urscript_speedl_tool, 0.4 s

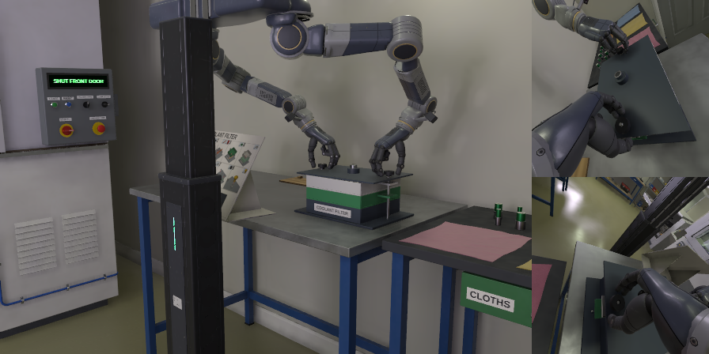R 379 248 1497, 0 100 0, -97 0 -23, 45, tips 15 17 124, 24 77 126, 6 77 126, -10 41 66, -22 39 59. L 194 254 1695, 0 100 0, -89 0 46, 46, tips 15 -16 124, 24 -77 125, 6 -77 125, -10 -40 66, -22 -39 59. Base. Camera 1270, 0 17 99, 100 1 0

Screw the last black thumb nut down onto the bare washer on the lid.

speedl(in_tool([0.000, -0.001, -0.001, 0.00, 0.00, -0.78]), a=5) # right
rq_move(135) # right
set_thumb([0.000, 0.000, 0.000]) # right
set_index([0.000, 0.000, 0.000]) # right
set_middle([0.000, 0.000, 0.000]) # right
set_ring([0.000, 0.000, 0.000]) # right
set_little([0.000, 0.000, 0.000]) # right
speedl(in_tool([0.000, 0.000, 0.000, 0.00, 0.00, 0.00]), a=5) # left
rq_move(133) # left
set_thumb([0.000, 0.000, 0.000]) # left
set_index([0.000, 0.000, 0.000]) # left
set_middle([0.000, 0.000, 0.000]) # left
set_ring([0.000, 0.000, 0.000]) # left
set_little([0.000, 0.000, 0.000]) # left
set_base([0.000, 0.000, 0.000])
